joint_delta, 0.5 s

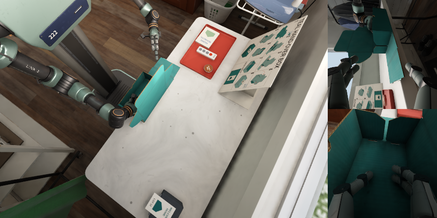R joints 2 -8 91 38 -94 -9, 422 -23 22, -3 72 -70, 98 16 12, 41, tips 0 -30 145, 12 29 147, -12 28 146. L joints -39 36 95 145 -51 -130, 321 251 57, 63 -77 -14, -8 11 -99, 105, tips 0 62 145, 12 -61 147, -12 -61 147. Torso joints 702. Base. Camera 710 -184 853, -19 21 -96, 83 56 -4

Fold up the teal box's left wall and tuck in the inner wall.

R502501490501501500502t500500501i500500500m500503502 L529484544519553526501t500500500i500500500m500500500 B500500500
